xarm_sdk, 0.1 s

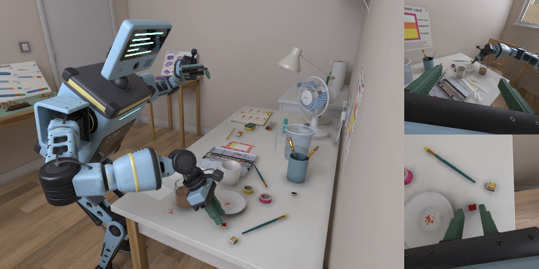R 672 -327 38, 54 3 -84, 5 -100 0, 30. L 418 236 342, 48 -86 -19, -88 -48 -6, 110. Base. Camera 809 -936 573, -27 88 -39, 96 29 -1
right.set_servo_cartesian([672.4, -326.8, 38.2, 180.0, -32.8, 2.7])
right.set_gripper_position(232)
left.set_servo_cartesian([418.1, 236.0, 341.9, -162.1, -78.5, -79.0])
left.set_gripper_position(850)
base.move(0.0, 0.0, 0.0)

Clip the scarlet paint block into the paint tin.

right.set_servo_cartesian([685.5, -325.3, 23.2, 179.9, -32.8, 2.8])
left.set_servo_cartesian([418.3, 236.1, 341.7, -162.2, -78.5, -78.9])
